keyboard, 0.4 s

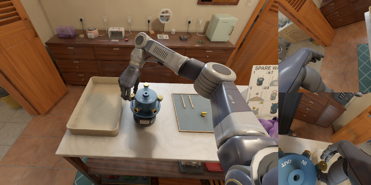R -32 433 420, -1 100 -1, -56 -1 -83, 32, tips 15 24 124, 24 70 126, 7 70 126, -10 40 66, -21 39 60. L -492 332 180, 0 100 0, 53 0 -85, 96, tips 15 12 123, 21 -106 124, 4 -106 125, -13 -107 122, -28 -104 102. Base. Head -12 45. Camera 640, 1 70 71, 100 -1 0

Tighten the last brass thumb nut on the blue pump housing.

R> d1 s1 x11 thumb 0 5 0 index 0 -6 0 middle 0 -6 0 L> d1
